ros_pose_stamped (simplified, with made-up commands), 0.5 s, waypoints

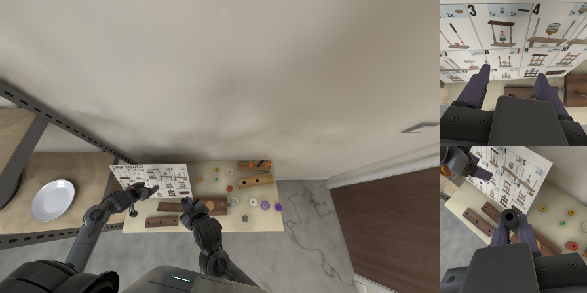R 228 157 376, 35 58 -74, 86 -51 1, 18. L 267 411 223, 42 1 -91, 0 -100 0, 71. Base. Head 11 66. Camera 218 11 1038, 40 8 -91, 19 -98 0
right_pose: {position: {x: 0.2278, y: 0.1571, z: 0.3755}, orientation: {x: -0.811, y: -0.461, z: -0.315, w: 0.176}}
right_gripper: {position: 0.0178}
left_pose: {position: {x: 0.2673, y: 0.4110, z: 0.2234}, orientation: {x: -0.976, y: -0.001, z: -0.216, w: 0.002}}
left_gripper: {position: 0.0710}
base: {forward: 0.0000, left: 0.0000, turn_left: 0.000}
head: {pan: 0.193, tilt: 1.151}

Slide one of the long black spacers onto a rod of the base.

right_pose: {position: {x: 0.2268, y: 0.1595, z: 0.1843}, orientation: {x: -0.808, y: -0.463, z: -0.314, w: 0.184}}
right_gripper: {position: 0.0000}
left_pose: {position: {x: 0.2671, y: 0.4111, z: 0.2237}, orientation: {x: -0.976, y: -0.001, z: -0.216, w: 0.002}}
base: {forward: 0.0000, left: -0.0002, turn_left: 0.000}
head: {pan: 0.191, tilt: 1.150}
